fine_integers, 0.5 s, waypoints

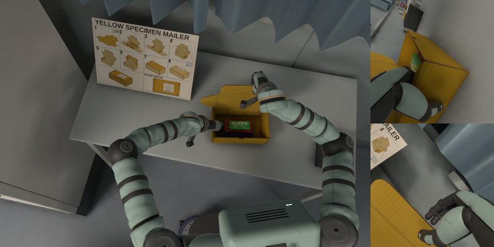R 585 -111 1072, 17 -2 -99, 98 -9 17, 19, tips 13 24 104, 18 56 106, 3 56 105. L 537 21 828, 37 -4 -93, 6 100 -2, 4, tips 13 -32 103, 16 -49 104, 4 -50 104. Base. Camera 94 169 2070, 35 -3 -94, -7 -100 0
58498,-11072,107158,22170,20328,1740,1929,1293,2413,10435,1774,5556,10560,343,5647,10524,53686,2068,82848,799,27620,-386,404,1258,-3245,10273,1572,-4859,10389,401,-4958,10445,0,0,0

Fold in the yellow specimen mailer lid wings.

58728,-11091,105866,22149,20314,1674,1322,1300,2680,10434,1774,5092,10541,345,5292,10475,53648,2094,82872,794,27625,-365,83,1524,-5168,9339,1718,-3508,9788,419,-4211,10117,17,-31,4
